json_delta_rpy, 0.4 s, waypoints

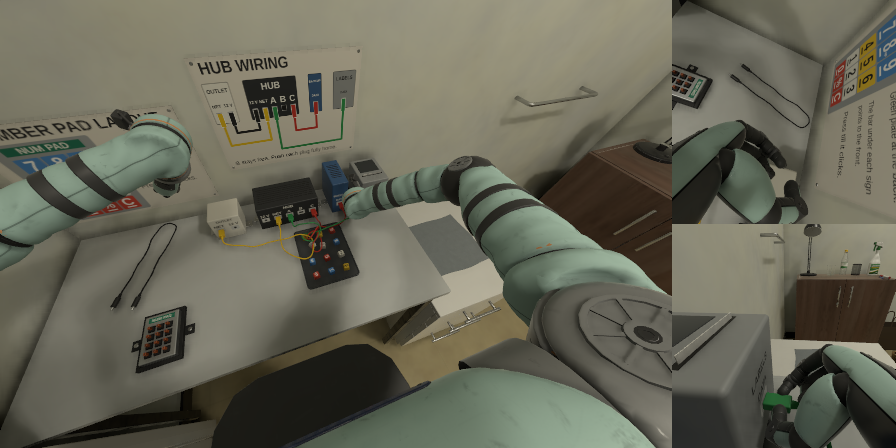R 601 -356 42, 69 -16 -71, -25 -97 -2, 3, tips 12 27 91, 15 48 94, 5 37 53. L 609 179 273, 89 -9 -45, 30 -61 73, 8, tips 15 -24 91, 15 -54 91, 5 -36 62. Base. Head -19 48. Camera 107 -26 617, 58 -22 -78, -32 -95 2

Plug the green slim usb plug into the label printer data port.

{"right": {"position": {"x": 0.3, "y": 0.1, "z": 0.0}, "rotation": {"roll": 0.0, "pitch": 0.1, "yaw": -0.2}, "grip": 0.10, "thumb": {"thumb_x": -0.3, "thumb_y": -3.7, "thumb_z": -0.1}, "index": {"index_x": -0.3, "index_y": 3.0, "index_z": 0.3}, "middle": {"middle_x": 0.0, "middle_y": 0.0, "middle_z": 0.8}}, "left": {"position": {"x": 0.4, "y": -0.1, "z": -0.2}, "rotation": {"roll": -0.1, "pitch": 0.0, "yaw": 0.0}, "thumb": {"thumb_x": 0.3, "thumb_y": 0.5, "thumb_z": -0.2}, "index": {"index_x": 0.0, "index_y": 0.3, "index_z": 0.6}, "middle": {"middle_x": 0.0, "middle_y": -0.1, "middle_z": 0.2}}, "base": {"forward": -0.1, "left": 0.1, "turn_left": 0.0}}
